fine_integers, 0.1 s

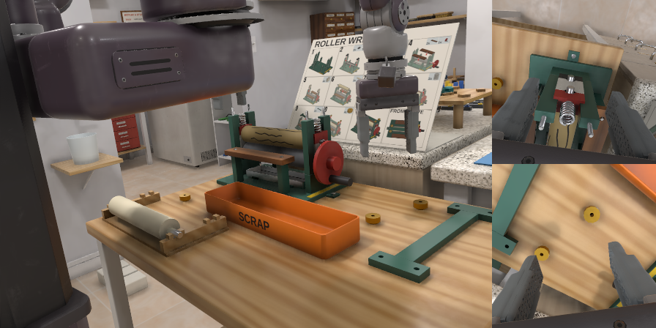R 427 -247 137, 0 -1 -100, -55 84 -1, 70. L 549 228 201, 0 1 -100, 99 -17 -1, 70. Base. Camera -281 -523 324, 73 63 -26, 63 -77 -10
42706,-24691,13686,9000,-30081,150,6956,54931,22770,20086,-23917,-20248,-8,7029,0,0,0

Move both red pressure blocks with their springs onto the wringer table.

45436,-18920,16608,14004,-28184,-31,6956,54919,22764,20102,-23929,-20256,0,7029,-1,-4,2
